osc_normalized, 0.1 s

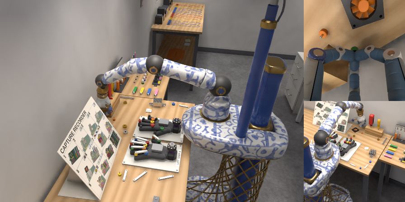R 700 -31 48, 9 -8 -99, 95 30 6, 0, tips 0 -7 132, 7 4 132, -6 4 132. Base. Camera 192 1242 1013, 14 -83 -54, -98 -18 3

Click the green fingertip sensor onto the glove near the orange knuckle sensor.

[-0.129, -0.012, 0.017, -0.002, 0.015, 0.090, 0.95, 0.000, 0.000, 0.000, 0.000, 0.000, 0.000, 0.000, 0.000, 0.000, 0.000, 0.000, 0.000]
